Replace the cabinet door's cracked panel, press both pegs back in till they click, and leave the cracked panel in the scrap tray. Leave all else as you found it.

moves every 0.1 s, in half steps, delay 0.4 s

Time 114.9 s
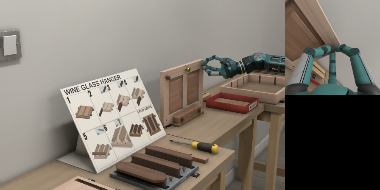C515 R575588699418499557549450571008t500487651i512507651m491505651e686574643

hold
R484500512
R493500505
R497500501
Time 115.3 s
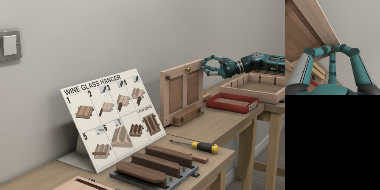C515 R574588700418499557549450571008t500488650i512507651m491505651e684574645

R501500498
R502500497
hold
hold
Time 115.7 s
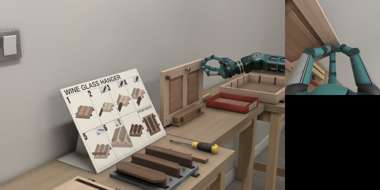C515 R574588700418499557549450571008t500487650i512507651m491505651e685574644

Rt500520488i474485481m525485480
Rt500502499i497498499m503498499
Rt500499500i501500500m499500500
R501500498t500499500
Rt500499499i501500499m499500499
Rt500498499i501501499m499501499
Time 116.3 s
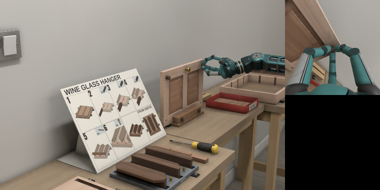C515 R574588700418499557549450571008t500487651i512507651m491505651e686574644

Rt500497499i502501499m498501499
Ri502501500m498501499
Rt500500501m499501500
Rt500499501i502501501m496502501
